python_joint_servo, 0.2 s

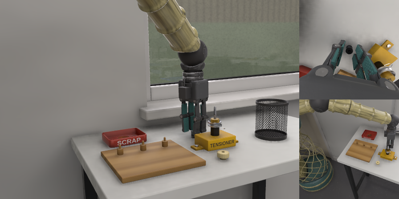R joints 114 38 17 59 -37 -59 -159, 879 -624 967, 0 -1 -100, -48 -88 1, 33. Torso joints 737. Base. Camera -9 -852 1222, 91 38 -18, 38 -92 -4
arm.servo_j([1.997, 0.672, 0.294, 1.033, -0.652, -1.023, -2.781])
arm.gripper.move(0.033)
torso.move(0.737)
base.move(0.000, 0.000, 0.000)

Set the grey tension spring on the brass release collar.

arm.servo_j([1.984, 0.672, 0.296, 1.028, -0.650, -1.015, -2.783])
base.move(0.000, 0.000, -0.001)
